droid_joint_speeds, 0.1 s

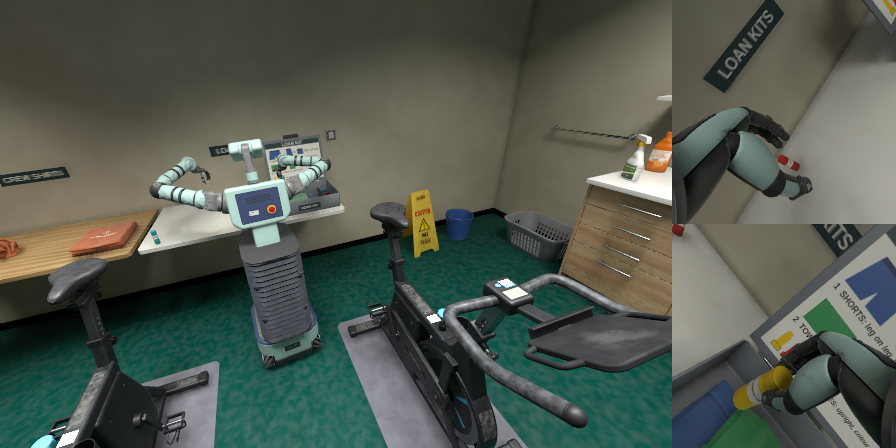R joints 85 84 -52 126 92 -88 88, 529 -232 201, 12 2 -99, 99 9 12, 22, tips 13 20 104, 17 56 105, 4 55 105. L joints 93 89 -56 104 112 -69 37, 581 262 275, 16 -7 -98, -89 42 -17, 50, tips 13 -8 104, 18 -71 105, 3 -70 105. Torso joints 161. Base. Camera -1497 98 822, 84 -30 -46, -38 -92 -8

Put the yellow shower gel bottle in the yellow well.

[0.04, -0.06, -0.02, -0.02, 0.00, -0.06, 0.04, 0.90, 0.000, 0.000, 0.000, 0.000, 0.000, 0.000, 0.000, 0.000, 0.000, -0.04, 0.01, 0.00, -0.03, 0.03, 0.03, -0.07, 0.38, 0.000, 0.000, 0.000, 0.000, 0.000, 0.000, 0.000, 0.000, 0.000, 0.000, -0.010, -0.097, -0.24]
